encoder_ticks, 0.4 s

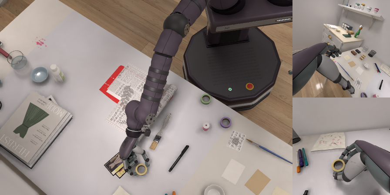R joints 34 62 -3 47 25 9 11, 762 -631 777, 58 31 -75, 47 -88 0, 27, tips 15 10 140, 15 70 141, 7 35 75, -9 33 66, -22 32 59. L joints -31 18 -11 126 18 -21 35, 603 15 1021, 34 -73 -58, -91 -42 -1, 114, tips 15 24 137, 21 -109 141, 4 -109 141, -13 -110 136, -28 -111 118. Torso joints 491. Camera 1136 -549 2209, -44 -1 -90, 12 99 -7
2432,2758,2012,2587,2332,2148,2170,27,15,10,140,15,70,141,7,35,75,-9,33,66,-22,32,59,1691,2251,1922,3485,2257,1810,2446,114,15,24,137,21,-109,141,4,-109,141,-13,-110,136,-28,-111,118,491

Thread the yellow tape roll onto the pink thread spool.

2348,2599,1951,2810,2373,2077,2192,26,15,11,140,15,69,141,7,35,76,-9,32,67,-22,32,60,1691,2251,1922,3486,2257,1810,2446,114,15,24,137,21,-109,141,4,-109,141,-13,-110,136,-28,-111,118,491
